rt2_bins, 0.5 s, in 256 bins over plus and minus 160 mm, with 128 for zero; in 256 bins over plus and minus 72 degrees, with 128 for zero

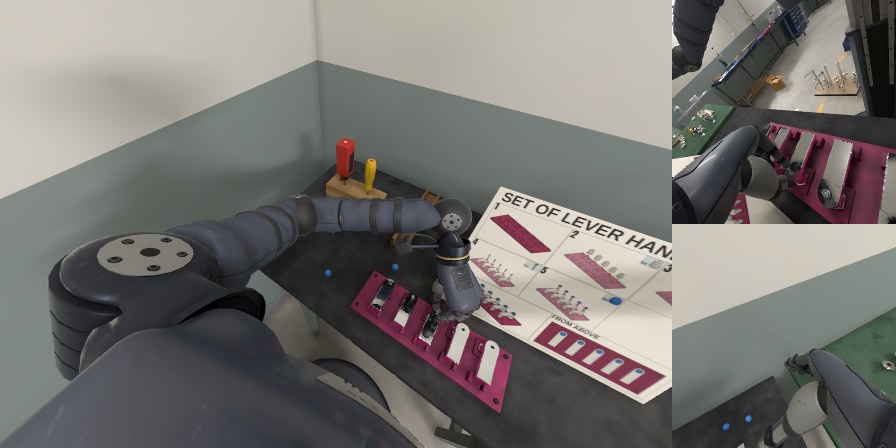R 617 -614 1127, 38 57 -73, 70 -69 -17, 96, tips 15 -12 123, 21 106 124, 4 106 125, -13 107 122, -28 104 102. L 371 -59 943, -4 -4 -100, 62 78 -6, 0, tips 15 -36 125, 16 -56 126, 6 -44 72, -9 -40 64, -21 -39 58. Base. Head 35 52. Camera 112 43 1458, 50 35 -79, 57 -82 0

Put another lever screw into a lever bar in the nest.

0 128 128 128 128 128 128 0 128 128 128 128 128 128 128 128 128 128 128 128 128 128 128 128 128 134 128 128 128 238 128 134 129 127 121 128 128 128 128 128 128 128 128 128 128 128 128 128 128 128
